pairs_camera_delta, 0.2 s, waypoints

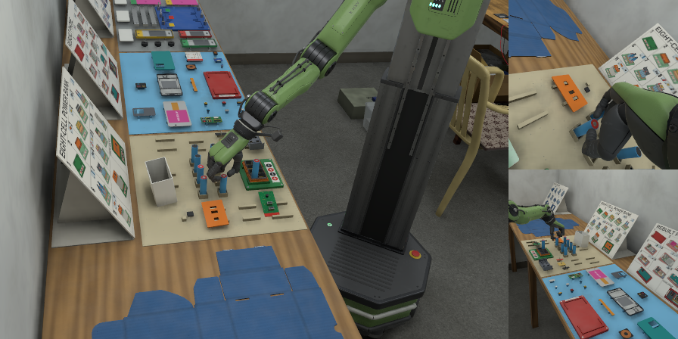R -86 25 1429, -16 74 65, -78 31 -55, 12, tips 18 28 107, 18 65 108, 7 43 74, -10 40 66. Base. Camera 922, 10 -80 -59

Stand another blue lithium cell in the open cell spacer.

position x=+0 y=+1 z=+1 rotation rx=+0.0 ry=+0.1 rz=+0.1 grip=-1 thumb thumb_x=+0 thumb_y=+0 thumb_z=+0 index index_x=+0 index_y=+0 index_z=+0 middle middle_x=+0 middle_y=+0 middle_z=+0 ring ring_x=+0 ring_y=+0 ring_z=-1 | base forward=+0 left=+0 turn_left=+0.0
